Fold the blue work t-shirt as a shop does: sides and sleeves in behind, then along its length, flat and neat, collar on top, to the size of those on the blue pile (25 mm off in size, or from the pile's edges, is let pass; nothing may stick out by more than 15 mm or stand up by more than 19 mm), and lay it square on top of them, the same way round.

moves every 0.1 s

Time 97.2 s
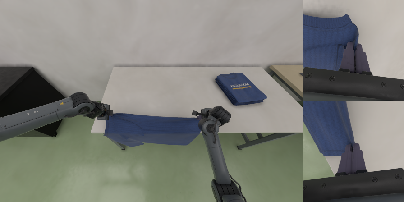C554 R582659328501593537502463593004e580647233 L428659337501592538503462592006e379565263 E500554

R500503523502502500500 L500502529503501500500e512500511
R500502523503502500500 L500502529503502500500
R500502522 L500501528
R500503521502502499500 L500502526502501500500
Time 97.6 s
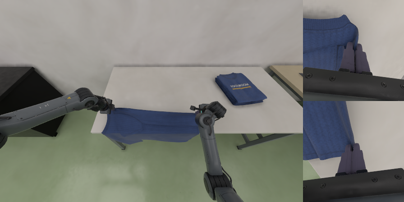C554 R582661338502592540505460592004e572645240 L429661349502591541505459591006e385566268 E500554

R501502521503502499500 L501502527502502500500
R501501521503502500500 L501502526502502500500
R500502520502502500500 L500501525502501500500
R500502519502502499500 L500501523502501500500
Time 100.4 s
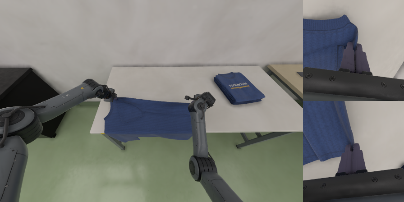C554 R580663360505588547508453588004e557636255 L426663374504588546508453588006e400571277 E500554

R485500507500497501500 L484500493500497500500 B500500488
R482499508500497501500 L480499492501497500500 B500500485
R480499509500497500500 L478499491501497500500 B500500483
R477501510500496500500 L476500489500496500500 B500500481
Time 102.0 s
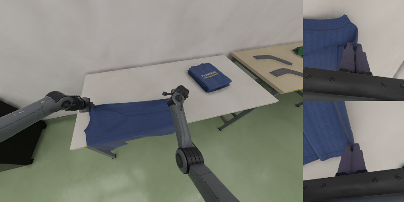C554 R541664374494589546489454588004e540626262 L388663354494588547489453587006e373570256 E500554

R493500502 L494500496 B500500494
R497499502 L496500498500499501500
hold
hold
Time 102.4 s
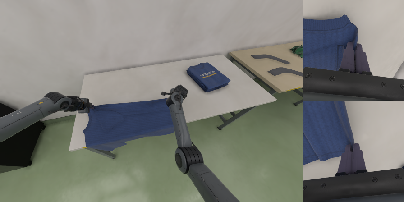C554 R540663374494589546488454588004e540625263 L387663353493588547488453587006e373570256 E500554

hold
R500500500
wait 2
R500499500
Re501503501 L500499500e499502499
Re502507502 Le498504498
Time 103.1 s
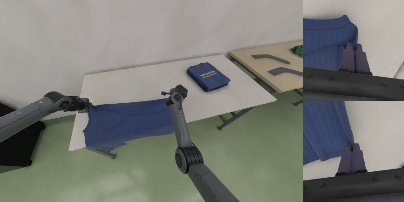C554 R539662374494589546488454588004e540624263 L387662353493588547488453587006e372569256 E500554

Re502509503 Le498506498
Re503511504 Le498507497
R500499501e504513504 Le498509497
Re505514505 Le498511497
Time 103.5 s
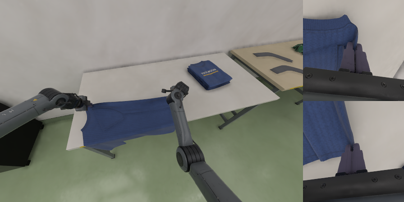C554 R540656374494589546488454588004e541623264 L387656353493588547488453587006e372566254 E500554

Re505515505 Le498511497
Re505515506 Le498512497
Re506515506 Le498513497
Re506515506 Le499512497
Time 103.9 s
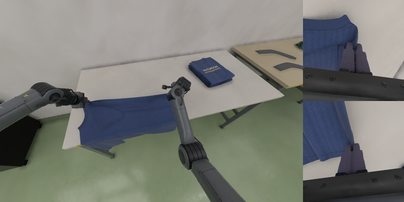C554 R540647374494589546488454588004e543621266 L387647353493588547488453587006e371562253 E500554

Re506514506 Le499512497
Re506513506 Le499512498
R500500500e505511505 Le500510498
Re504510505 Le500509499
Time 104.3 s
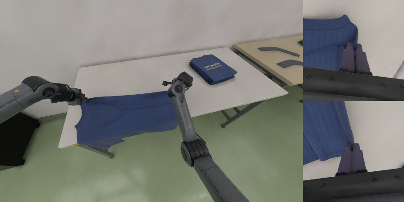C554 R540639374494589546488454588004e546619269 L387639353493588547488453587006e370559252 E500554

R500500500e503508504 Le500508499
R500501500e503506502 L499501500
Re501503501
hold
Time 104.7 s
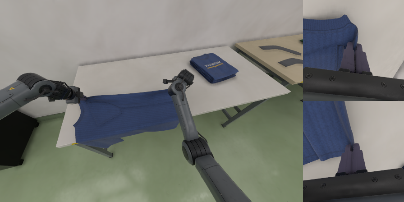C554 R540636374494589546488454588004e547618270 L387636353493588547488453587006e370559251 E500554

hold
hold
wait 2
R499500504 L499500506
R498500507501501500500 L499500511501501500500
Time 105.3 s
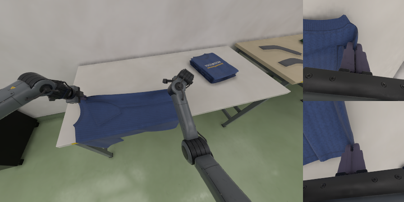C554 R539636375494589546488454588004e546618270 L387636354493588547488453587006e371559252 E500554

R498500510503502500500 L498500515502501500500
R499501511 L497500517502501500500
R499501511502501500500 L497501518502502501500
R498501512503502500500 L498501519503502501500
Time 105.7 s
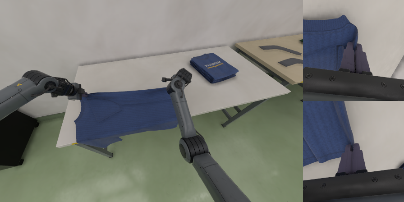C554 R539636380495587549490451586004e543615271 L385636362494587549491450586006e374560256 E500554

R498502513504502500500 L497501520503501500500
R497502512503502500500 L497502521503501500500
R497502512503502500500 L497502522503502500500
R498503513504503500500 L497502522503502500500
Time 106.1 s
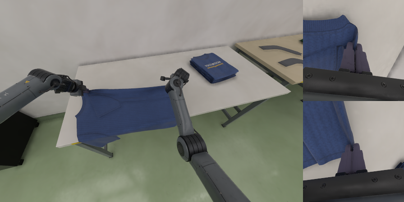C554 R537638385496585553493447584004e541612272 L384637371495585553493447584006e378562261 E500554

R498504513504502501500 L497503522503502501500
R497504512503502501500 L497504522503502501500
R498504511503502500500 L497504521503502500500
R498504511503502500500 L497504521503502500500
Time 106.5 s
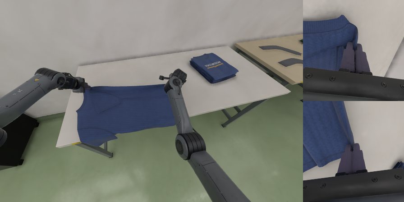C554 R536639390497582557496443582004e539610273 L383639381497582557495443582006e384565267 E500554

R498506510503502500500 L497505520
R498507510 L497506519502501501500
R498508509502501500500 L498508518503502501500
R499508508502501500500 L498509517503501500500
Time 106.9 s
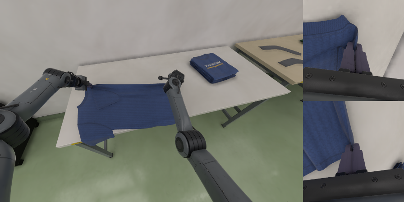C554 R535643395499580560498440580004e538607274 L382642389498581559498441581006e393569274 E500554

R499509506502501500500 L498510515502501500500
R499508506502501500500 L498510514502501500500
R499507506 L498510512e527517512
R499506505501501501500 L498507510502500501500e527518510
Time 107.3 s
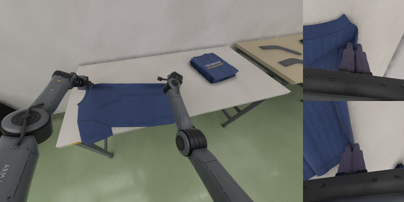C554 R535646397499579561498439579004e539605275 L381646394499579561499439579006e405576280 E500554

L500503506e517512506
L500501502501500500500e505504502
Le500500500
Le500500500
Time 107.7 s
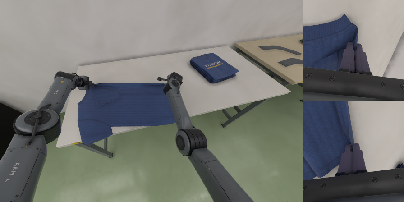C554 R535647398499579561499439579004e539605276 L381647395499579562499438578006e409580281 E500554

Le500500500
Le500500500
Le500500500
R500500500500500500512 L500500500500500500510
R500498502501500500500 L500498502501500500500
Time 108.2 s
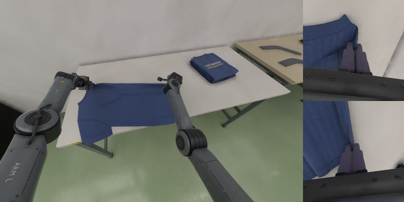C554 R535647398499579561499439579004e539605276 L381647395499578562499438578007e409580281 E500554

R500496505503500500524 L500496504502500500522
R500495505505500500500 L499497505504500500500
R500496505506500500534 L500497505506500500513
R499497504506500500500 L499496504506500500500
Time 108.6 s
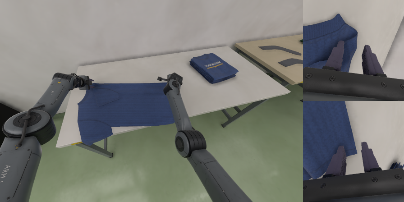C554 R535645400499574567499433574040e538606275 L381645397499574567499433574040e405579279 E500554

R499496503506500500500 L499494504506501500500
R501496503504500500500 L501496503504501500500
R501498501502500500500 L501498501502500500500
hold
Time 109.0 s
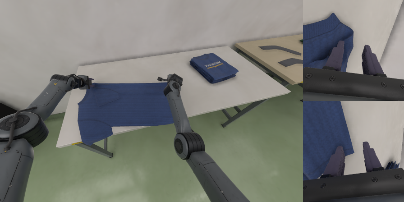C554 R535644401499571571499429571040e537609273 L381644398499571571499429571040e399578277 E500554

R500501500
hold
L500500500
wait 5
R500498500 L500498499
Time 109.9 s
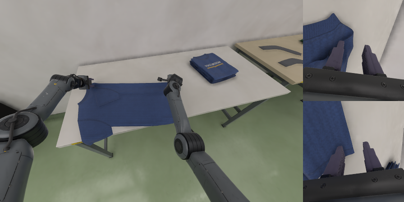C554 R535644401499571571499429571040e537609273 L381644398499571571499429571040e399578277 E500554

R500493500e500492500 L500493499e499491499
R499485500e500484500 L500486500e501484500
R500479501e500479500 L500479501e501479500
R500475500e500478501 L500474501e499476500
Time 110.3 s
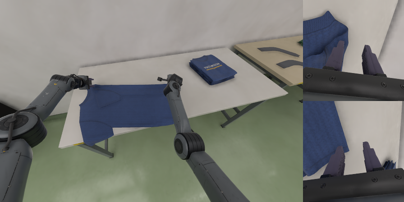C554 R535644401499571571499429571040e537609273 L381644398499571571499429571040e399577277 E500554

R500473500e500477501 L500473500e498475499
R500476500e500478501 L500476499e499477499
R500478500e500478500 L500479499e500479500
R500479500e500478500 L500480500e501479500
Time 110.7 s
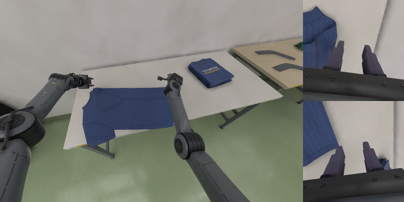C554 R535642401499571571499429571040e537609273 L381642398499571571499429571040e398577276 E500554

R500479500e500479500 L500479500e500478500
R500480500e500479500 L500479500e500479500
R500481500e500479500 L499481500e501480500
R500486500e500481500 L500487500e503484501
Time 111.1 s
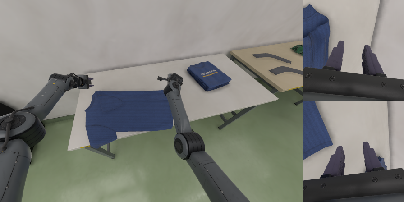C554 R535643401499571571499429571040e537609273 L381643398499571571499429571040e398577276 E500554

R500493500e500489500 L501493500e502491501
hold
hold
hold
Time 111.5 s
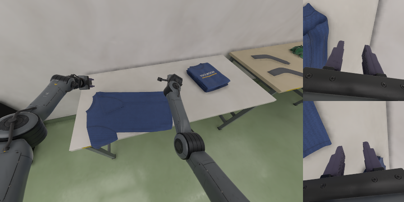C554 R535644401499571571499429571040e537609273 L381644398499571571499429571040e399578277 E500554

hold
R500500493501500500503e500513492 L501500491501500500500
R501501485502500500504e500526484 L503501482502500500504
R500504479502500500500e501530480 L503502474502500500500
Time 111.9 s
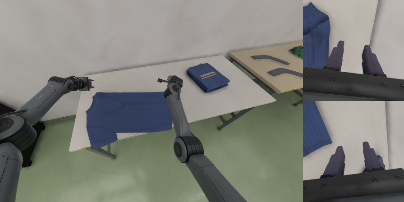C554 R535644398499570572499428570042e537615269 L382644394499570572499428570040e390576272 E500554

R500504478503500500505e502531478 L507503473503500500506
R501502479504500500500e505531476 L508501473503500500500
R501503477504500500503e507530475 L508502471503500500503
R501504474504500500500e510529474 L508503468503500499500
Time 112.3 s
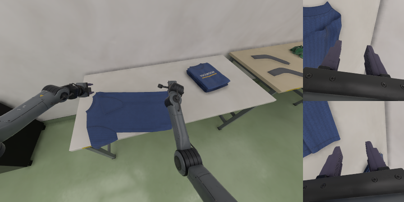C554 R535645388499566575499425566050e539628259 L385645382498566575499425566049e376574259 E500554

R500506472504500500504e511528472 L508505465503501499503
R500506472504500500500e513527471 L509506464504501500500
R501506471504500500503e512525470 L509506463504500500504
R501506469504500500500e507522468 L509505462504500500500
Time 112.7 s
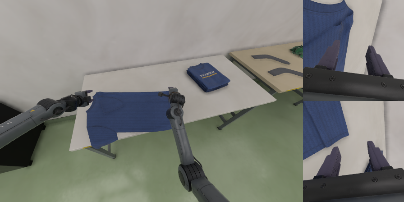C554 R535648375499561579499421561057e544640246 L389647366498562578499422562056e366574246 E500554

R500506468505500500504e503520465 L509505461505500500503
R500507468505500500500e502518464 L509507459505500500500
R501508467505500500504e502516463 L510508458504500500504
R501507467505500500500e503515461 L511507458505500500500
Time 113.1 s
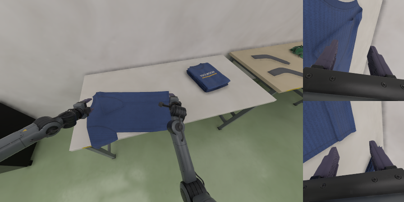C554 R535651360499555584499416555065e546648230 L393650348498556583499417556063e359576232 E500554

R501508467505500500505e503513460 L511508458505501500504
R500508466505500500500e503510459 L510508458505501500500
R500508465505500500500e504508457 L510508457505500500503
R500509465506500500500e505506455 L510509456505500500500
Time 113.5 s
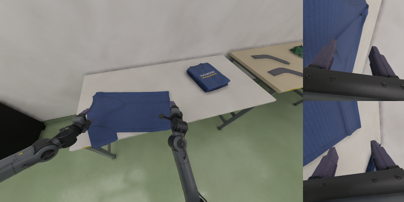C554 R536654345499548588499412548070e547653212 L398653329498550587499413550070e355577219 E500554

R500509464506500500503e507504454 L511509456505500500500
R501508462507500500500 L512509456506500500500
R501508462507500500500 L513509455507501500504
R500509462506500500500 L512509453508500500500
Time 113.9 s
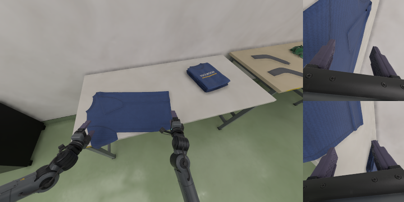C554 R536658328499539592499408539073e551654191 L403657309499543590499410543074e354579212 E500554

R499510463506500500504 L511509452508500500500e503519501
R499510465507500500500 L512510454507500500500e504524502
R500510467507500500500 L511511455507500500503e506529501
R501510472506500500500 L511511462507500500500e507531500
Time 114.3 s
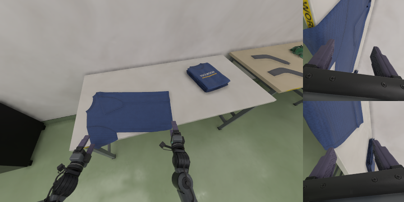C554 R536662313499530595499405530077e555650173 L407660289499533594499406533077e356588212 E500554

R500510477505500501503 L509511468506500500500e507529495
R500510483504500501500 L507510476506500500500e506526488
R500509488503500500500 L505509482505500501500e505521481
R500508490503500500500 L504508484504500501500e505517478
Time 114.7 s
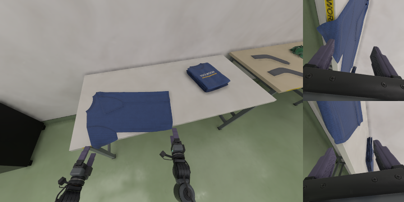C554 R536666304499524597500403524080e559646164 L410665277498526597500403526077e358599207 E500554

R500509491503500500500 L504509485503500500503e505515479
R500514491503500500500 L504513485503500500500e507518480
R500518491502500500500 L503517487504500500500e509520481
R501520492502500500500 L502522489503500500500e511520483
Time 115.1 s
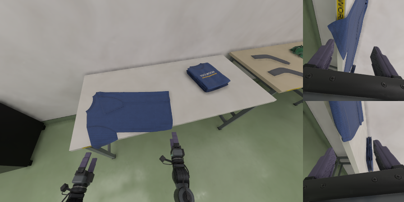C554 R536671301498520598500402520080e561645161 L412669271498521598500402521078e361606198 E500554

R501520494502500500500 L502524492502500500500e511519485
R500520496 L501524494502500500500e511518486
R500516498501500500500 L500521496e510515489
R500508499 L500511498
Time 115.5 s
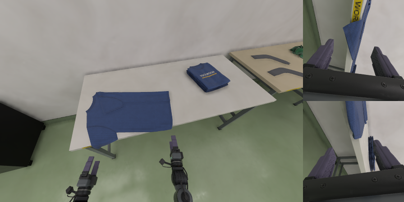C554 R536680298498518598500402518080e561645161 L412680268498517598500402517080e366614192 E500554

hold
hold
hold
R500502501502499500500 L500504500503499500500
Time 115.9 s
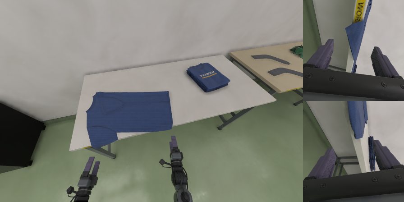C554 R536681298498517598500402517080e561645161 L412681268498518598500402518080e366615192 E500554

R499504502504498500497 L500509501506498500497e512517492
R500505503505497500500 L501511503507498500500e516521489
R499505504505497500500 L501510503508498501500e519522490
R498504506506497501500 L500509505509497501496e522523489
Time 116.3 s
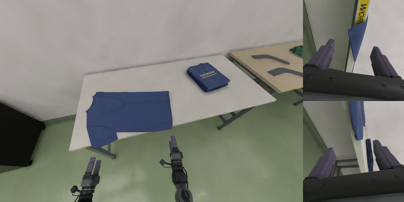C554 R535683299495511599499401511077e563646164 L412685269495507600500400507077e373623188 E500554

R498504508507496501496 L499509507510496501497e525524488
R498504510507496500500 L499508509510496501500e528525489
R498502512507496500500 L499506511511497501500e529524492
R497501513507496501500 L498504512511497501500e531524494
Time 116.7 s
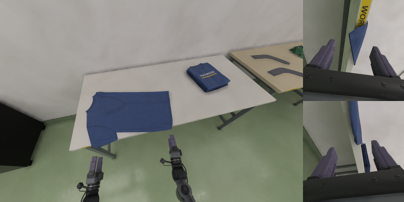C554 R534684304489500599500400500073e566649170 L412689273490491599501400491074e385634184 E500554

R496501513507496501494 L497503513511496501496e532523496
R496500514507496501500 L498501513510496501500e531521499
R496499515506497501496 L498498514510497501497e530518502
R496498517505497501500 L497495516509497501500e527516505
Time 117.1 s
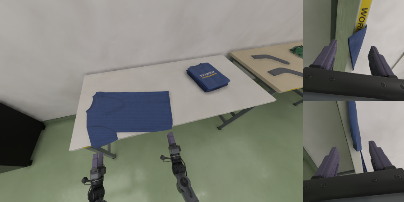C554 R533684310483489598502401489063e567652178 L411689279486474596504403475067e399643183 E500554

R496498517504497501497 L497494517508497501500e525514506
R497498516504498500500 L497494516507498501500e522511506
R497497513503498500500 L498495513506498501500e519509506
R498498507 L499497507e510506504
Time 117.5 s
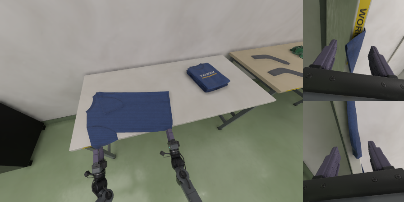C554 R532684316480484597503401484060e567653186 L410687285483464592506407465067e409648186 E500554

R499500502 Le503502501
L499500499500500500500
L499500499
R501499501500500500494 L500499501500500500491
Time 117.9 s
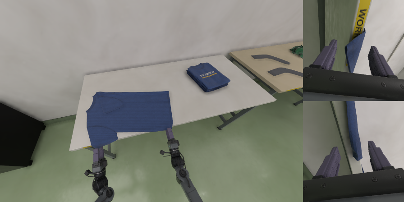C554 R531683317480483596503401484060e567653187 L409686286482463591507407463067e409648186 E500554

L499499503497500500500
R500499501499500500486 L498498504493500499483e482491489
R498499502498500500500 L498497504492500498500e481489486
R498499502497500499470 L499497503492500498474e483489489
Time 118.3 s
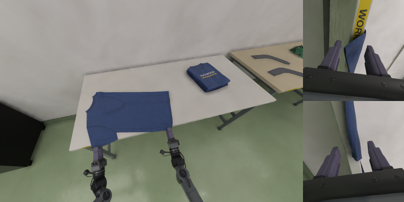C554 R531683318480485597503401485050e567653186 L409685287482470594505404471050e404645183 E500554

R500497502497500499500 L500495504491500499500
R501496502496500499478 L500493504490500498478
R500497501495500499500 L499492503491500498500
R499497500495500499492 L499493501492501499492
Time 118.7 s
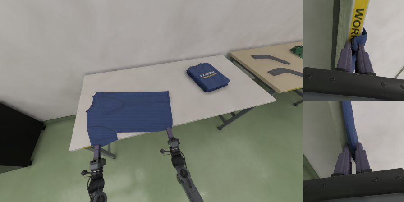C554 R531681319479491597502400491014e568653185 L409682289481484597503401484014e394639180 E500554

R500497500496500499493 L500495500494501499493
L500497500496500499500
R501499500499500500495 L500498501498500499495
hold
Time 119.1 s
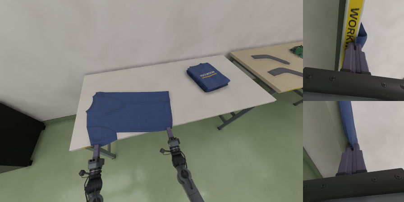C554 R531680319479495598501400495003e568653184 L408681289481491598501400491003e390636179 E500554

hold
hold
hold
hold
R500498500497501499500 L500497500497500500500
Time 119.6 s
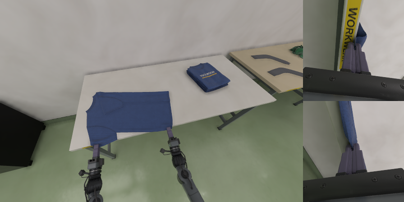C554 R531680319479495598501400495003e569653184 L408680289481490598501400490003e390636179 E500554

R500496500494502499500 L500491500495500499500
R500494500493502499500 L500487500494500499500
R500494501492501498500 L500487500494500499500
R500493501492500498500 L500486501493500499500
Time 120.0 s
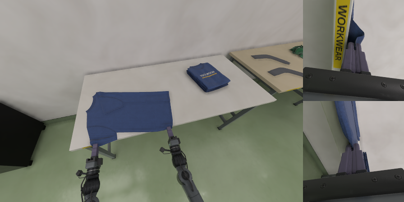C554 R531678319481505598499400505003e568652182 L409676289481499598500400499003e384630178 E500554

R501493501491500498500 L500485502493501499500
R500493502490501498500 L499484503493501498500
R499493503490501498500 L499483504493500498500
R499492503489501498500 L499482506492501499500
